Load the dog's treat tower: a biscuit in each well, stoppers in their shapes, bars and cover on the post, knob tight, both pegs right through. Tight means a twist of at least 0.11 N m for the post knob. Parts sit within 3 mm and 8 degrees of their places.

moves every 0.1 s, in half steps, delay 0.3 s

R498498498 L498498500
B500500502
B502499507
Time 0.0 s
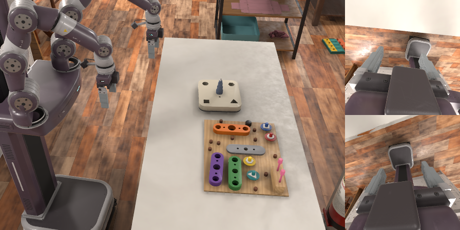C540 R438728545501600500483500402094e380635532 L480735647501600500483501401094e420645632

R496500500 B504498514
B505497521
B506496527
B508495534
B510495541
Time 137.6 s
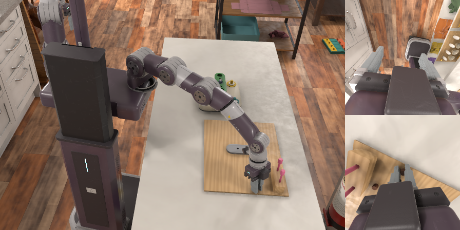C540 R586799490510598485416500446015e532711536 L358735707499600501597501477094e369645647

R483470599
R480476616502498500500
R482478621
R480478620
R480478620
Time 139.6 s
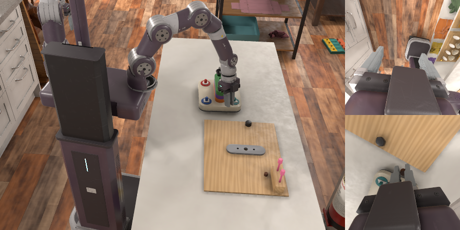C540 R568776605511598485418501443015e523663604 L358735707499600501597501477094e369646647

R489488569
R493492535
R497496510502498500500
hold
hold
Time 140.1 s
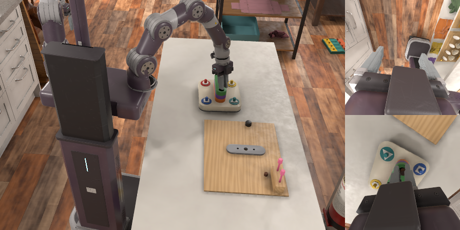C540 R565772628511598485418501443015e519664614 L358735708499600500597501477094e369646647

hold
hold
R500498498
hold
hold
R498498498
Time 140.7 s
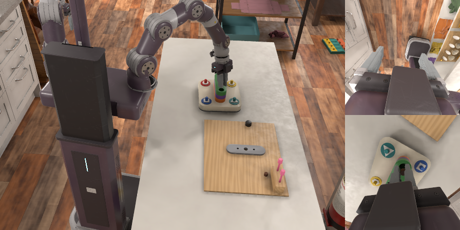C540 R565772630511598486418501443015e519664615 L358735708499600500597501477094e369646647

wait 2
R498512498
R498526498
R498524498500500502500
R500514498
hold
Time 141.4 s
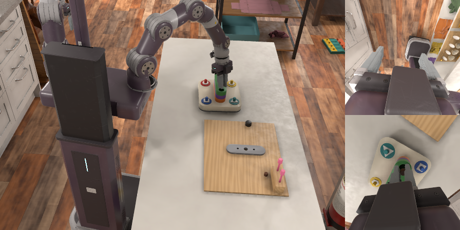C540 R564775630511598486418501443015e520665615 L358735707500600501597501477094e369646647

hold
hold
hold
R498498498500500500509
hold
hold
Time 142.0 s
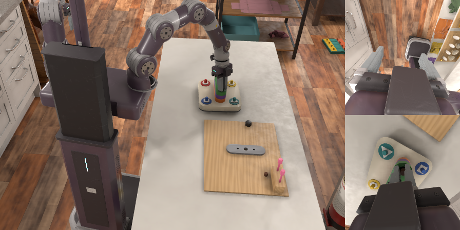C540 R565777630510598486418500443015e521667616 L358735707499600501597501477094e369646647

hold
R499496496
R502482482500498500500
R509472461500494500500
R518484428500490500500
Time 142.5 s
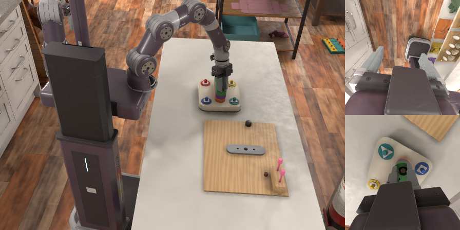C540 R565777629510598486418500443024e521667616 L358735707499600500597501477094e369646647

R526504397500486500500
R532514385500484500500
R530516385500482500500
R529514387500480500500
R530514385500480498500
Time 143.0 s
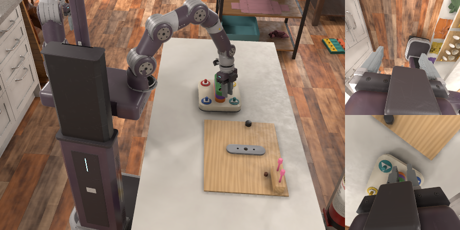C540 R570775608511599488425500434024e524664603 L358735707500600500597501477094e369646647

R530514383498480498500
R528514383498480500500
R530514385498480500500
R530514385498478498500
R530514385498480498500
